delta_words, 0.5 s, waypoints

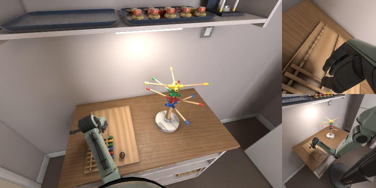R -262 738 415, 7 99 -13, -12 13 98, 13, tips 20 40 148, 30 72 150, 8 72 150, -13 48 80. Base. Head -11 43. Camera 821, 0 68 73, 100 0 0

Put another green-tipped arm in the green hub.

R left 29 down 33 near 6 tipnear 2 ccw 4 tipleft 3t500500500i500500500m500500499r500500500 B500500500
